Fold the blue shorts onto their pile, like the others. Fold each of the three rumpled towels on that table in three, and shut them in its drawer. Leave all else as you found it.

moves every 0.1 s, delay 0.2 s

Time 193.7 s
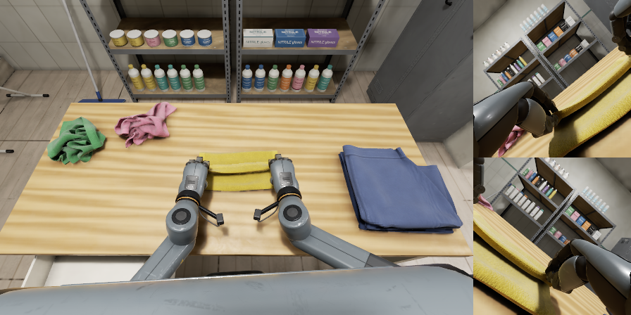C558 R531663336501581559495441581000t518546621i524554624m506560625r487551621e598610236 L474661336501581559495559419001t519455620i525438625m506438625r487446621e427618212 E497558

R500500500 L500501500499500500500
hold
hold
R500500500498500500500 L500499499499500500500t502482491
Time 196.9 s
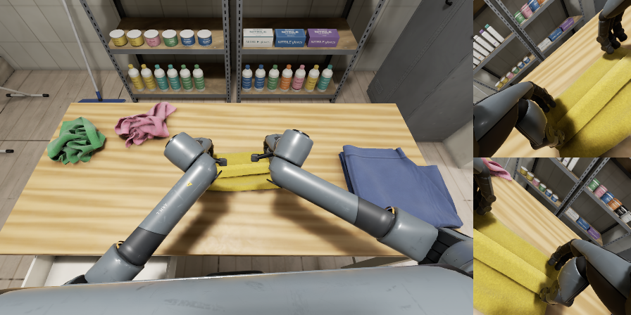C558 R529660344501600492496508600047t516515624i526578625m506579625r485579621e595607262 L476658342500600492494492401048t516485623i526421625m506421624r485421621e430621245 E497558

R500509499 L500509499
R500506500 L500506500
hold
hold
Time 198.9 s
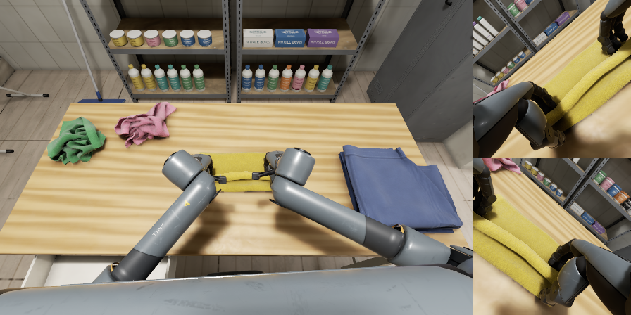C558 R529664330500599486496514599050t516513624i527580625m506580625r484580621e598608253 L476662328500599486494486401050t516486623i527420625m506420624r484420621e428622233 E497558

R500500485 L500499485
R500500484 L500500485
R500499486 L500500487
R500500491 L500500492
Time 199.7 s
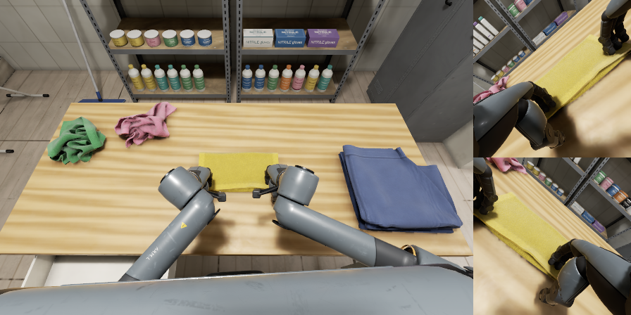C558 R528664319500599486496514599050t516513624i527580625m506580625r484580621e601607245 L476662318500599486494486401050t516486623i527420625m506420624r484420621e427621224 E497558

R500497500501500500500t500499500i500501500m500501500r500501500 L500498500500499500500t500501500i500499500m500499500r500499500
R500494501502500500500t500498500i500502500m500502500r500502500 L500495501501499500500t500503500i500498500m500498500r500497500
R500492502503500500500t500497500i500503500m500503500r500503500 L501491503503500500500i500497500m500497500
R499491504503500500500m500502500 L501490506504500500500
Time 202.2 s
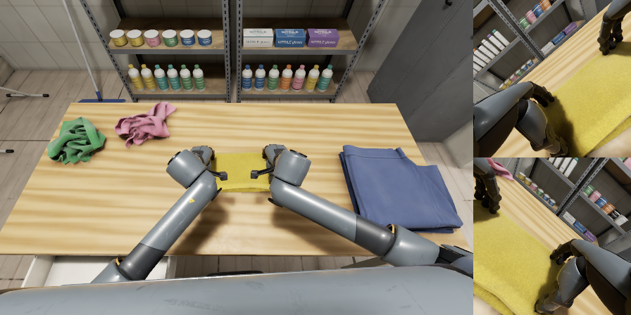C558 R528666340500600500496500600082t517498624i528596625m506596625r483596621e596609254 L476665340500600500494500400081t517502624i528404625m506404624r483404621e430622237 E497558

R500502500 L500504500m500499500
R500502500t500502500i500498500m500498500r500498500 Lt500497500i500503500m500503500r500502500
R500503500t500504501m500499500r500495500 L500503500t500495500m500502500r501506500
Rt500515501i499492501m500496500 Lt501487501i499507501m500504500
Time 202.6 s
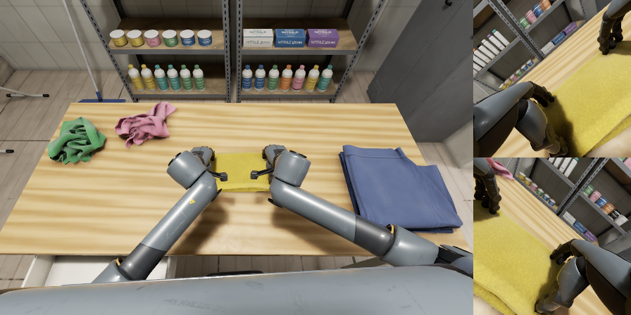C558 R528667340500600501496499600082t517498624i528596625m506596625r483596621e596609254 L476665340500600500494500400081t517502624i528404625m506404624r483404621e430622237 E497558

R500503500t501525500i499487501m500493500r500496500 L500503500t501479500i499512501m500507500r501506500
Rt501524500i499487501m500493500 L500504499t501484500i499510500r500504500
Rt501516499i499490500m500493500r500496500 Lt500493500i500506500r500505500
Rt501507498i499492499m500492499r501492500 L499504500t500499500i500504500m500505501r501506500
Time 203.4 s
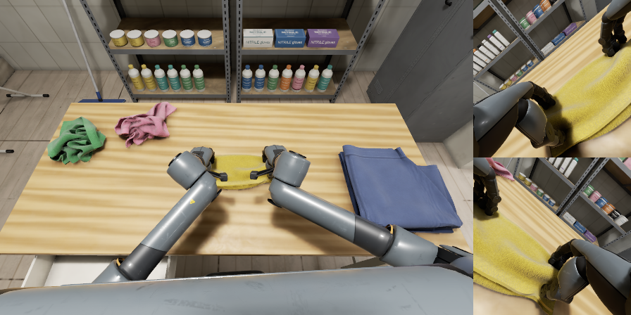C558 R528667340500600501495499600044t517522623i527580625m506584624r484583621e595610255 L477666340501600500494501400056t517486624i527415625m506413624r484415621e430622237 E497558

Rm500497500r500496500 Lt500508499m500498500
R501504500t500497500r500497500 Lt500506500i500497500m500498500
hold
Lt500498500i500502500m500502500r500503500
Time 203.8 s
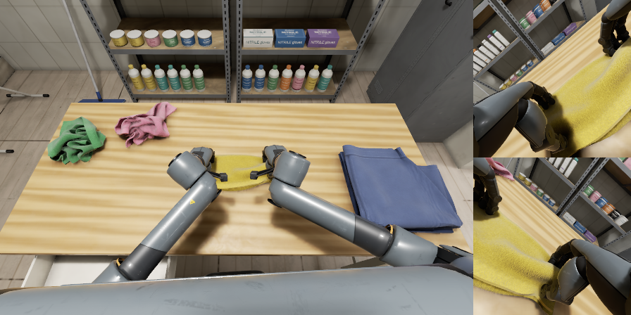C558 R528667340500600501495499600040t517521623i526577624m506578624r485574621e595610255 L477666340501600500494500400065t517494623i527412624m506412624r484411621e430622237 E497558

Rt499495501i500501501m500501501r500503500 L499504500t500492500i500505500m500501500r501507500
Rt499491501i501506501m500505501r499509500 Lt500484500i499509500m500504500
Rt499488501i501508501m500508501r499512500 Lt501478499i499513500m500506500
Rt500489500i501509500m500508500r499511500 Lt501482499m500506500r500504500
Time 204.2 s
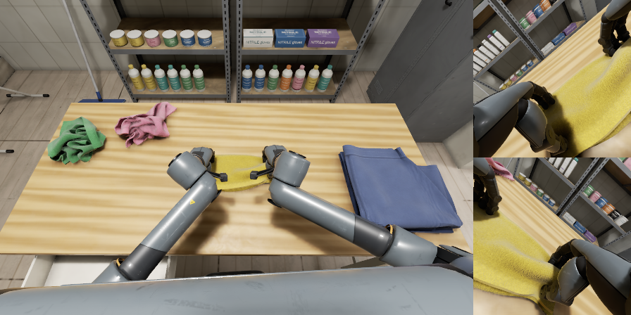C558 R528667340500600501495499600041t517520623i526577624m506577624r485572621e595610255 L477666340501600500494500400068t517496623i527412624m506412624r484413621e430622237 E497558

Rt500491500i501507500m500507500 Lt501491499m500506500r501506500
Rt500493500i501506499m500506500 Lt500498500i500506500m500506500r501508500
Rt500494500 Lt500501500m500505500r501507500
Rt500501500i500499500m500498500r500497500 Lt499502500i500503500
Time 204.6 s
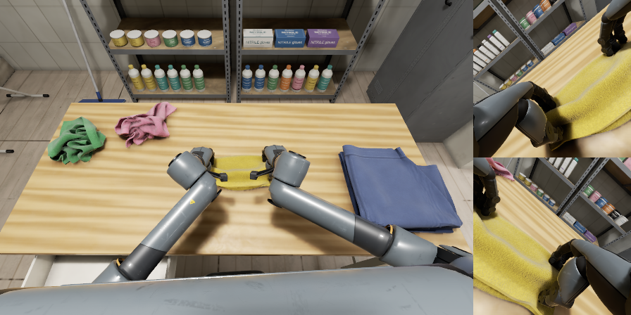C558 R528667340500600501495499600059t517509624i527585625m506585624r484585621e595610255 L477666340501600501494501400041t518477623i526422624m506417624r484420621e430622237 E497558

Rt501506500m500499500r500495500 L499505499t499504501i500501500m500501501r500501500
Rt501516499i499492500m500496500 Lt499508501i500496500m500498501r500495500
Rt502526497i499487499m500493499 Lt500510501i501494500m500497501r499492500
Rt502527496i499485499m500491499r500498500 Lt500509500m500496500
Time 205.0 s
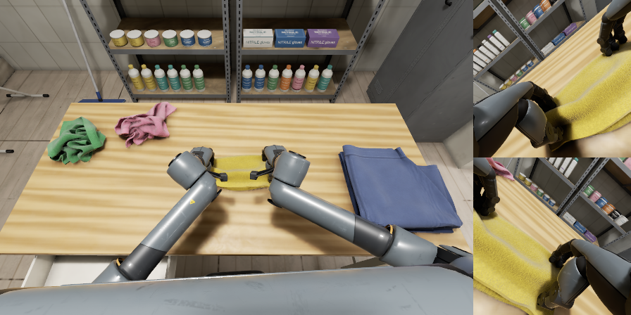C558 R528667340500600501495499600064t516506624i527586624m506587624r484584621e595610255 L477666340501600501494501400039t517478623i526424625m506421624r485426621e430622237 E497558

Rt501517497i499488499m500491499r500494500 L499504500t500508500i500495500
Rt500505499m500493500r501491500 Lt500507500i500496500m500497500
R501504500t499498501m500494501r501491500 Li500496500m500497501
Rt499496502i500498500r501493500
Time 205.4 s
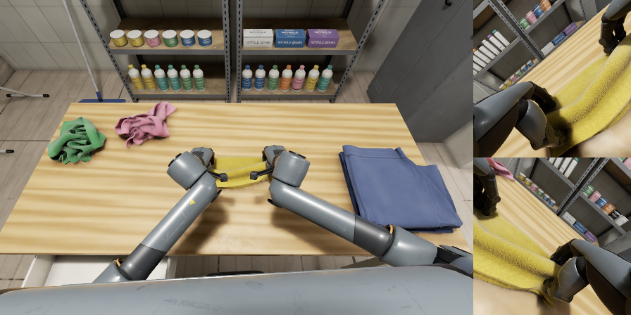C558 R528667340500600501495499600028t518532621i526574624m506579623r485579621e595610255 L476666340501600500494500400052t517487623i527419624m506419624r484418621e430622237 E497558

Rt499495502r500495500
Lt500498500i500502500m500501500r500503500
Rt500494501i500501500m500500501r500501500 Lt500494500i500503500r500505500
Rt500490501i500504500m500503500r499506500 Lt501483499i499509500m500504500
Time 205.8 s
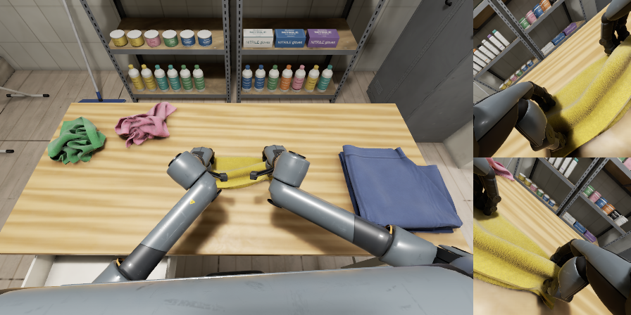C558 R528667341500600501495499600027t517529622i526572624m506574624r485570621e595610255 L476666340501600500494500400057t517491624i527417624m506417624r484418621e430622237 E497558

Rt499487501i501507501m500505500r499509500 Lt501474496i499514499m500507499
Rt499488501m500506500r499508500 Lt502475495i499515498m500508499r500503500
Rt499489501i501506501 Lt501485497m500508499r501506500
R502505500t500491500i500505500m500504501 L499505500t500497500i500506499m500506500r501508500
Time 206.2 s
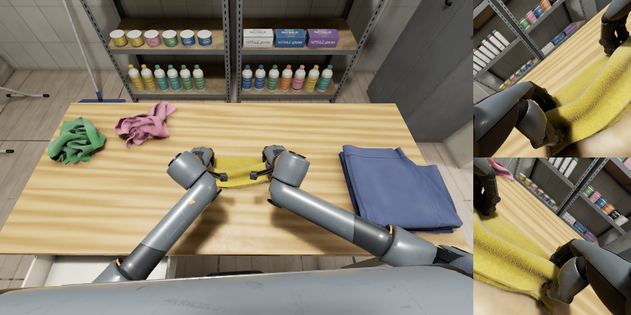C558 R528667340500600501495499600036t517523623i526574624m506575624r485574621e595610255 L476666340501600500494501400040t517478623i526423624m506421624r485422621e430622237 E497558

Rt500492500 Lt499503502i500503501r501508500
R502504500 L499504499t499505502i500502501m500503501
Lt499505502r500504500
Rt500502500i500499500m500498500r500497500 Lm500502501r500503500
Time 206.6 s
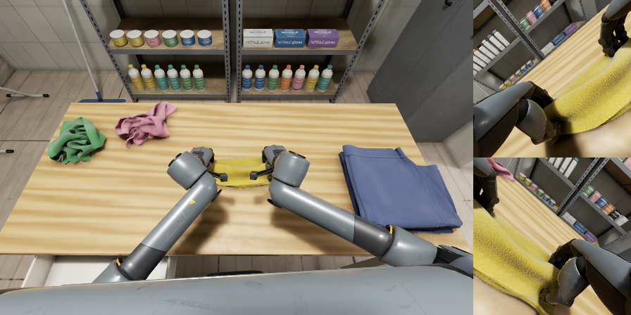C558 R528667340500600501495499600049t517514623i526579625m506579624r485579621e595610255 L477666340501600501494501400022t518468621i526430624m506427623r485430621e430622237 E497558

Rt501506500i500498500m500499500r500495500 Lt500505501i500499500m500500501r500500499
Rt501518498i499491499m500496499 Lt500508501i500496501m500498501r500495500
R502504500t502529495i499486498m500493499 Lt500510500i501495500m500496500r499492500
Rt502529493i499484497m500491498r500497500 Lt500509500i501495500m500496500r499493500
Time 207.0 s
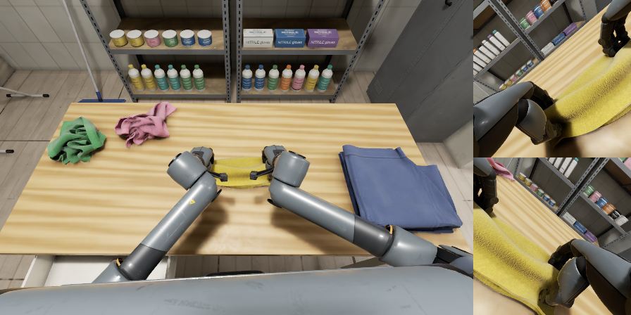C558 R528667340500600501495499600049t517513623i526579624m506579624r485576621e595610255 L477666340501600501494501400026t517472623i526430624m506429624r486433621e430622237 E497558

Rt502517496i499489498m500492499r500495500 Lt500508500i500495500m500495500
Rt500503500i500494500m500494500r501493500 Lt499506501i500495501
Rt500497502i500497501r501494500 L499504500t499505501m500496501r500499500
R502504500t500496502r500495500 Lt500499501i500501500m500500501r500503500
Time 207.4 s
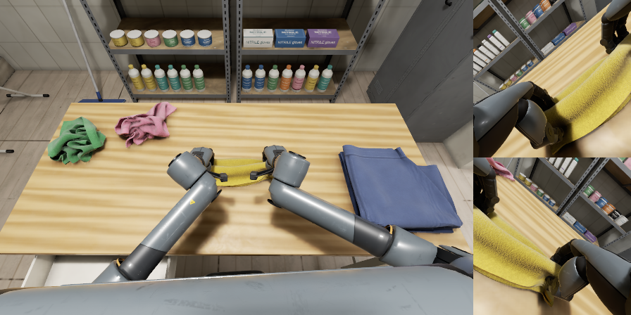C558 R528667340500600501495499600017t518536620i525568623m506572623r485571621e595610255 L477666340501600500494501400039t517481623i526426624m506426624r485425621e430622237 E497558

Rt500495501i500499500m500499500r500499500 Lt500495500m500500501r500505500
Rt499492502i500503500m500501501r500503500 Lt501486498i499507499m500502500
Rt499489502i500505500m500502501r499506499 Lt502478495i499512498m500505499r500503500
Rt499490502i500505501 Lt502480495i499512498m500505499r500503500
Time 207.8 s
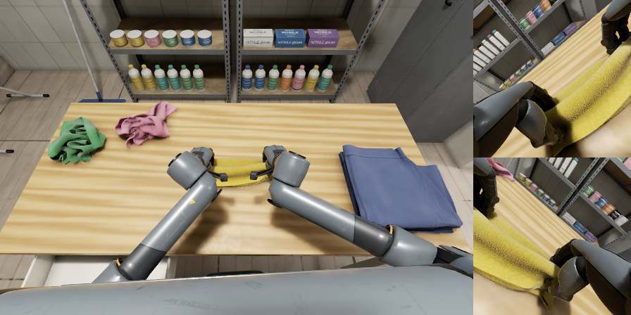C558 R528667340500600501495499600020t518532622i525567624m506570624r486567622e595610255 L477666340501600500494500400039t517481624i526425625m506425624r485428621e430622237 E497558

Rt500491501i500505501m500502501 Lt501489497m500505499r500504500
Rt500497501i500500501m500499501r500498500 Lt500494499m500505500r500504500
Rt500503500i500499500m500500501r501494500 Lr500504500
Rt500509499i500497500m500499500 Lt500496499
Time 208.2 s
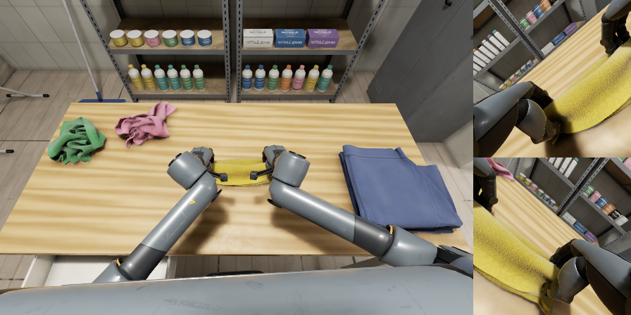C558 R528667340500600501495499600031t517524623i526571625m506571624r485572621e595610255 L477666340501600501494501400018t518466621i525433624m506429623r486432621e430622237 E497558

R502504500t501514497i500494498m500497499 L499505499t500497500r500503500
Rt501515496i499493498r500498500 Lt500496499i500506499m500503499
Rt502520494i499489497m500494498r500498500 Lt501488497i499510498m500506499r500502500
Rt502520493i499488497m500493498 Lt501483494i499513497m500507499
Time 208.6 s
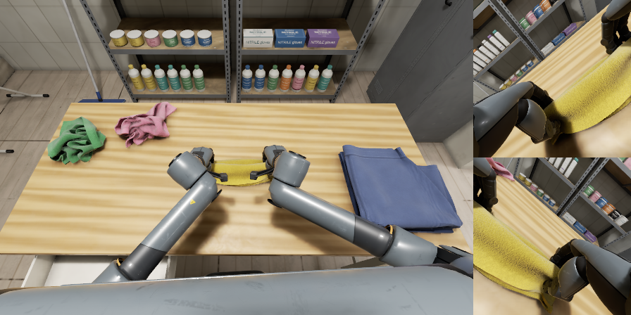C558 R528667340500600501495499600021t517531622i525568624m506570624r486566621e595610255 L477666340501600501494501400017t518466621i525433624m506431624r486435621e430622237 E497558

Rt503520492i499488497m500492498 Lt502480492i499514496m500508498r500502500
Rt503520492i499487496m500492498r500498500 Lt502480492i499515496m500508498r500503500
R502504500t503520492m500492498 Lm500508498
Rt503520492i499487496m500492498r500497500 Lm500508498
Rt503521491i499486496m500491498 Lt502480492i499515495m500509498r500503500
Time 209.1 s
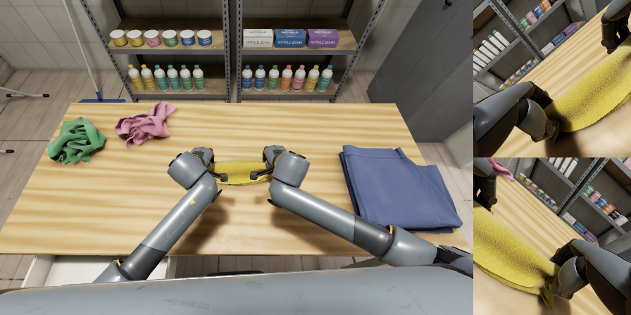C558 R528667340500600501495499600012t517537621i525564623m506567624r486564621e595610254 L477666340501600501494501400012t518463621i525436624m506434624r486437621e430622237 E497558

Lt502479492i499516495
R502505500r500498500 L498504499t502479491
Rt503522491i499486496r500497500 L498505499m500509497r500502499
R502504499m500491497 Lt502478491i499517495r500503499
Ri499485495
Rt503523490m500490497r500498500 Li499517494m500509497
L498505499t502477490m500510497r500502500
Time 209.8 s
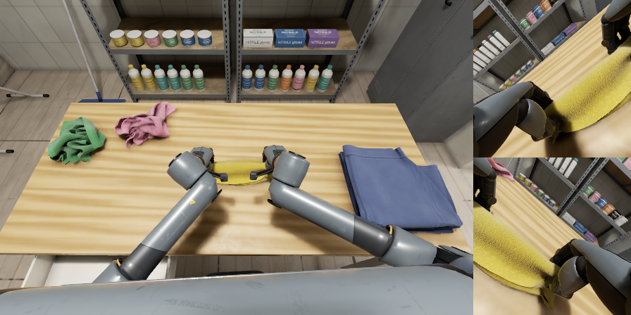C558 R528667340500600501495499600011t517537622i525564624m506566624r486562621e595610254 L477666340501600501494501400010t518463622i525437624m506435624r486440621e430622237 E497558

Li499517494
hold
Rr500498499
R502504500e510489513
R501504500e519477526
Re520472532
Re517471532
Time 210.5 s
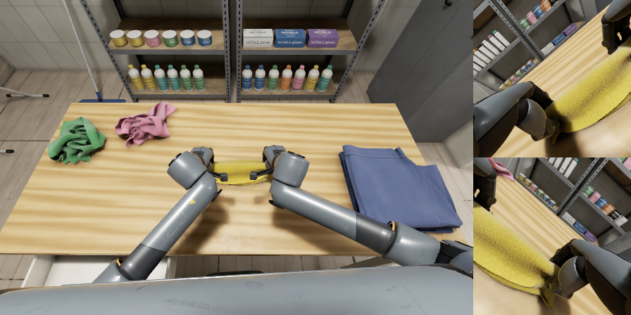C558 R528667340500600501495499600011t517537622i525564624m506566624r486561621e597608257 L477666340501600501494501400010t518463622i525437625m506435624r486441621e430622237 E497558

Re513470531
Re509470530
R501504499e506470529
Re503470529
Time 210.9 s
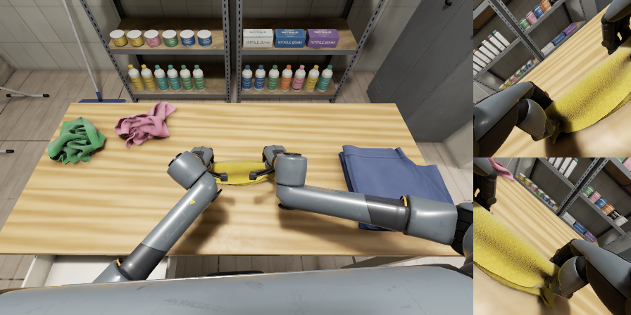C558 R528668340500600501495499600011t517537622i525564624m506566624r486561621e604596270 L477666340501600501494501400010t518463622i525437625m506436624r486441621e430622237 E497558

R500504500e499472528
R501504500e497471527 Li499517494
R501504499e495471526
Re492471526
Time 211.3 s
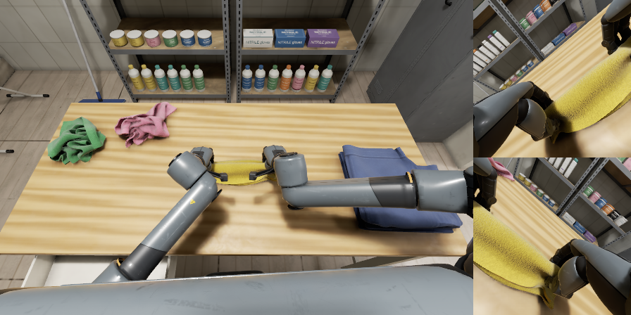C558 R528668341500600502496498600011t517537622i525564624m506566624r486561621e605583283 L477666340501600501494501400010t518463622i525437625m506436624r486441621e430622237 E497558

R500504499e489472525
R501504499e487472524
Re484473523
Re482473522
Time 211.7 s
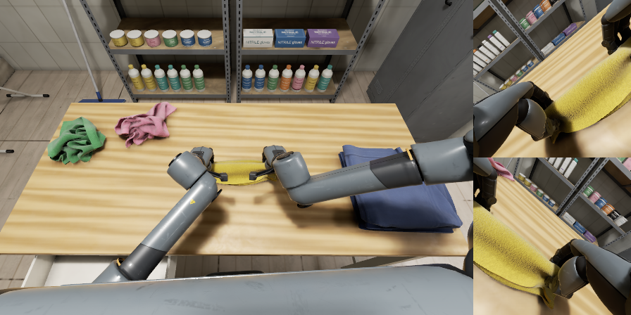C558 R528667340500600502496498600011t517537622i525564624m506566624r486561621e602571294 L477666340501600501494501400010t518463622i525437625m506436624r486441621e430622237 E497558

Re478473522 L498505499
R501499499e484478515 L499500499
R501493499e493483507 L499494499
R501484499e500483502 L499485500
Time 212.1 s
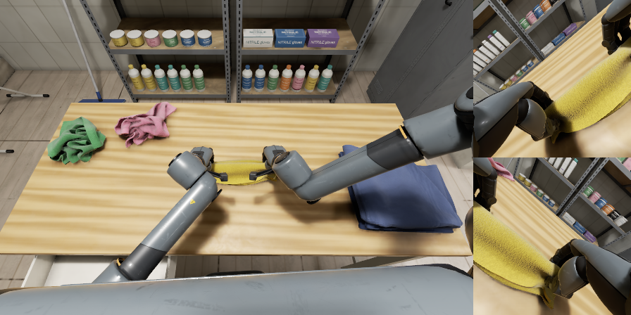C558 R528667341500600502496498600011t517537622i525564624m506566624r486561621e594559303 L477665340501600501494501400010t518463622i525437625m506436624r486441621e430622237 E497558

R500476500i499485495e503479500 L500476500
R498472499500503500500 L499471501500503500500r500502500
R495472497500506500500 L495471502500506500500
R487473493499510500500i499485495m500491497 L488473506500510500500i499517494
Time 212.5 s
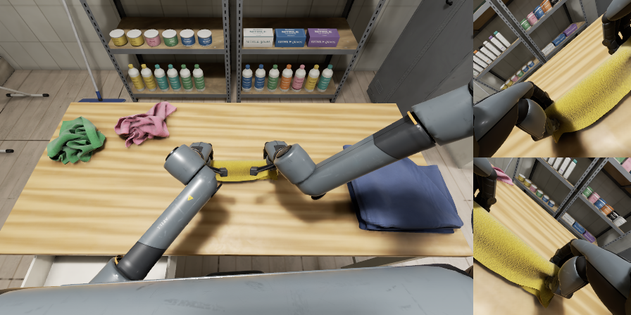C558 R528659340500600501497499600010t517537622i525563624m506565624r486561621e594551304 L477658339501600500494500400010t518463622i525437625m506436624r486441621e430622237 E497558

R479475489499512500500r500498500e485492509 L481476510500512500500e489496507
R472479485500513500500e477496513 L475479513500513500500m500509497e476490513
R469482483500514500500i499485495 L474481513500514500500
R469484483500514499500t504524490 L475484512500514500500
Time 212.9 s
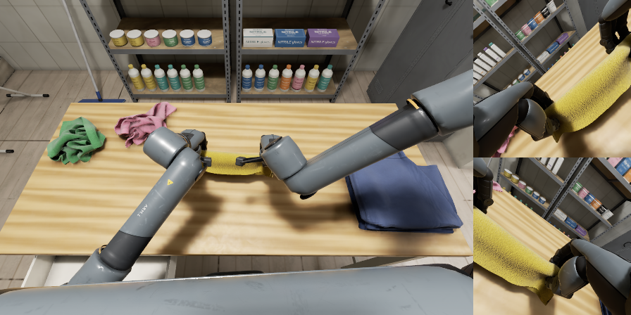C558 R521648336499600500512500599010t516537622i525563624m506565624r486560621e592545305 L471647342501600500479500402009t518463622i525437625m506436624r486442622e425621240 E497558

R470487484500514499500 L477487512500514500500t502476490i499517494
R471490485500515500500e467508512 L479489511500515500500
R470491486499515500500i499485495m500490497 L480491511500515500500i499518494
R468493487499515500500 L481493511500515500500m500510496
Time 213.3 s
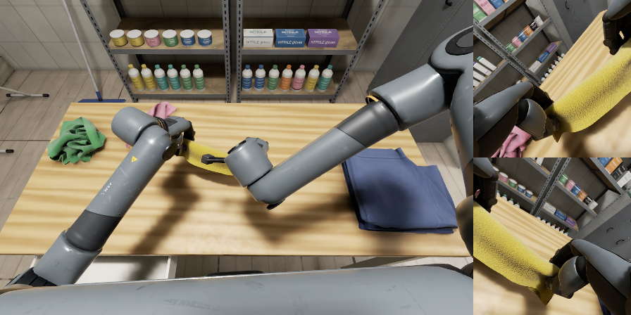C558 R508642329500600501533499594010t516537622i525562624m506565624r486560621e580548311 L460640348500600500458500409009t518462622i525437625m506436625r487443622e413615247 E497558

R468496487500515500500t505525489r500498499 L481496510499515500500r500501499
R468498487500515500500i499484494r500497499 L482499509499515500500t502476489r500502499
R468500487500514500500m500490496e463515501 L483499508500514500500i498518493
R471500489500513500500 L485499507501513499500
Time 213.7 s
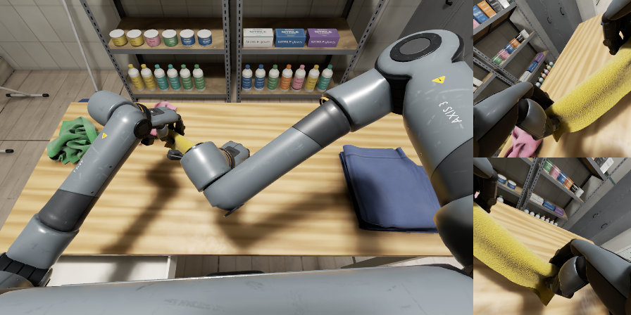C558 R496639324500600500552500586010t515537622i525562624m506565625r486560621e564553315 L453637352500600499440499420009t518462622i525437625m506437625r487443621e405609252 E497558

R474500491500512500500 L487500506500512499500
R480500493500509500500 L491500505500509500500
R486500495500506500500 L494500503500506500500
R494500497 L497500501
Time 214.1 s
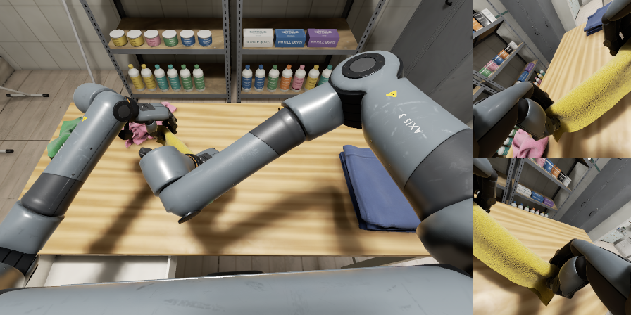C558 R482639319500600500569500572010t514537622i525561624m506565625r486560621e549560315 L446637355500600499424500435009t519462622i525437625m506437625r487444621e401605257 E497558

R499500499500501501500
hold
R500500500
hold
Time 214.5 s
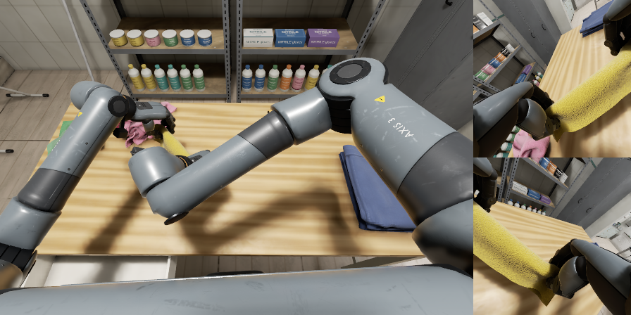C558 R479639318500600500572500569010t514537622i525561624m506565625r486560621e545563314 L445637356500600499422500438009t519462622i525437625m506437625r487444621e400604258 E497558

L500500500500501500500
hold
hold
hold
hold
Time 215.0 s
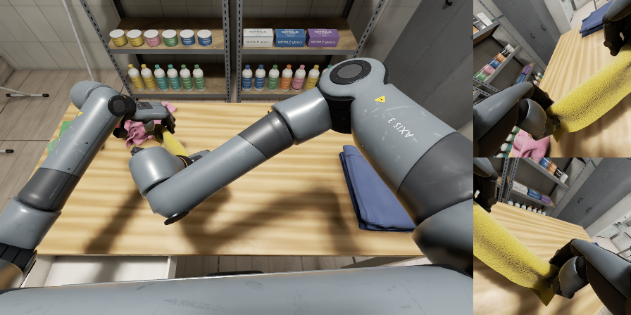C558 R479639318500600500572500569010t514537622i525561624m506565625r486560621e545563314 L445637356500600499421500438009t519462622i525437625m506437625r487444621e400604258 E497558

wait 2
B499500504
B497500511
B494500523
L499499499 B491500535
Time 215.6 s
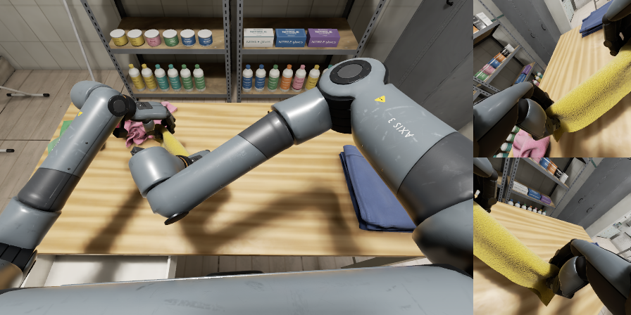C558 R479639318500600500572500569010t514537622i525561624m506565625r486560621e545563313 L445637356500600499421500438009t519462622i525437625m506437625r487444621e400604258 E497558

L498499498 B489500546
R498499498 B487499554
L499500499 B484499561
B482499567
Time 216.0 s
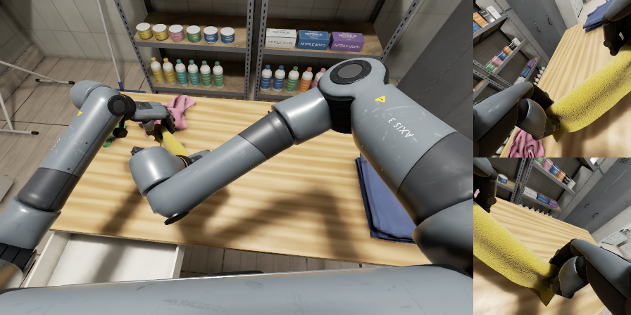C558 R479639318500600500572500569010t514537622i525561624m506565625r486560621e545563314 L445637356500600499421500438009t518462622i525437625m506437625r487444621e400604258 E497558

Rr500498500 L500499499 B481499572
B481498577
L499499499500499500500 B480498579
B480498579
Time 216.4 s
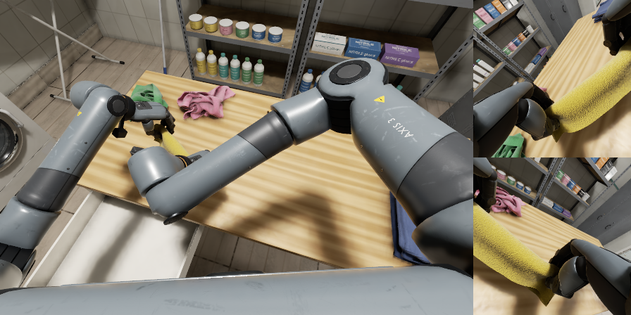C558 R479639318500600500572500569010t515537622i525562624m506565625r486559621e548563313 L445637356500600499421500438009t517462622i525438625m506437625r487443621e401604262 E497558

B480498577
B480498574
B481499569
B483499562
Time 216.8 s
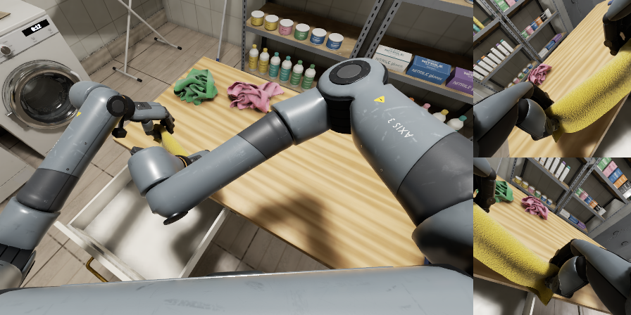C558 R479639318500600500572500569010t516537622i525562624m506565625r486559622e548563313 L444637356501600499422500438009t517462622i525438625m506437625r487443621e402604262 E497558

L502500501 B486499556
B488499549
B490499539
B492499529
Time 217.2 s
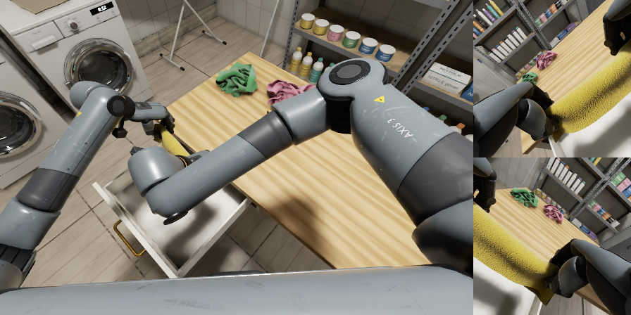C558 R479639318500600500572500569010t517537622i525562624m506564625r486558621e547563314 L445637356501600499422500438008t516462622i525438625m506437625r487443621e401604261 E497558

B495499517
R502500501 L502500501 B498499507
hold
hold
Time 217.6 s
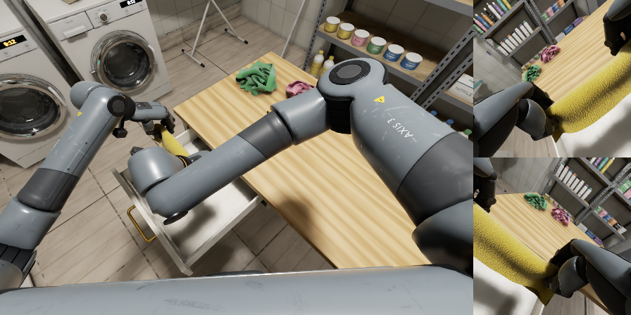C558 R479639318500600500572500569010t517537622i525562624m506564625r486558621e545563314 L445637356501600499422500438008t516462622i525438625m506437625r487443621e401604259 E497558

hold
L500499499
hold
hold
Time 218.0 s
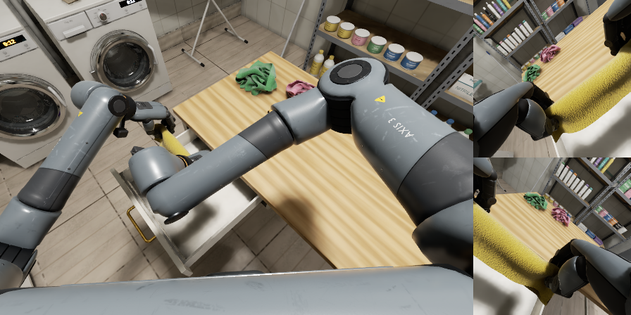C558 R479639318500600500572500569010t517537622i525562624m506564625r486558621e545563314 L445637356500600499422500438008t516462622i525438625m506437625r487443621e400604258 E497558

hold
B500500500
E508504
E524512
